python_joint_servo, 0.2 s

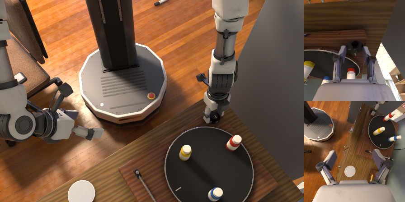R joints 116 0 65 40 -69 24, 646 -116 1115, -19 60 -78, 73 62 29, 96. L joints 106 5 87 -20 -10 31, 610 293 903, 16 5 -99, -28 96 0, 46. Torso joints 818. Camera 965 -4 1867, -42 9 -90, 19 98 0
right.servo_j([2.017, -0.003, 1.138, 0.694, -1.212, 0.412])
right.gripper.move(0.096)
left.servo_j([1.857, 0.082, 1.524, -0.349, -0.169, 0.542])
left.gripper.move(0.046)
torso.move(0.818)

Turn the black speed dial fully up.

right.servo_j([2.021, -0.003, 1.148, 0.696, -1.208, 0.408])
left.servo_j([1.861, 0.082, 1.531, -0.358, -0.165, 0.551])
